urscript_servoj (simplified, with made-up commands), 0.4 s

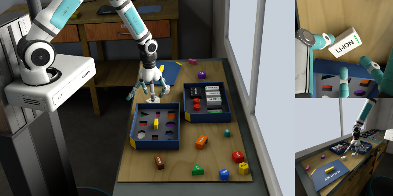R joints -53 40 114 0 26 80, 341 379 872, 0 0 -100, 90 -44 0, 63, tips 0 -39 147, 112 -36 130, 23 32 147, -23 32 146, -113 -37 129. Torso joints 761. Base. Camera 927 -915 1708, -37 78 -52, 92 38 -8
servoj([-0.9317, 0.7041, 1.9871, -0.0052, 0.4469, 1.3966])
rq_move(153)
set_thumb([0.000, -0.039, 0.147])
set_index([0.112, -0.036, 0.130])
set_middle([0.023, 0.032, 0.147])
set_ring([-0.023, 0.032, 0.146])
set_little([-0.113, -0.037, 0.129])
set_torso([0.761])
set_base([0.000, 0.000, 0.0000])

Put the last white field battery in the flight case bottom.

servoj([-0.9328, 0.7168, 1.9881, 0.0003, 0.4367, 1.3959])
rq_move(154)
set_thumb([0.000, -0.038, 0.147])
set_index([0.112, -0.036, 0.129])
set_little([-0.113, -0.037, 0.130])
set_base([0.000, 0.000, -0.0001])
